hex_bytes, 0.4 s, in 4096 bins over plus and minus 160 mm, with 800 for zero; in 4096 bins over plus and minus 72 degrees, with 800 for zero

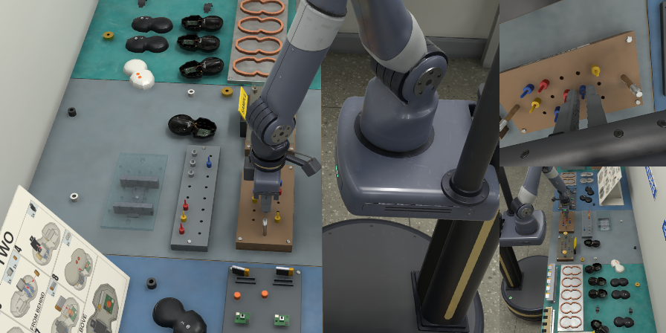R 37 1048 859, -1 100 0, -7 0 -100, 12. Base. Camera 1902, 0 74 67, 100 0 0

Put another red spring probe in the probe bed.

672809660800800800E2E800800800
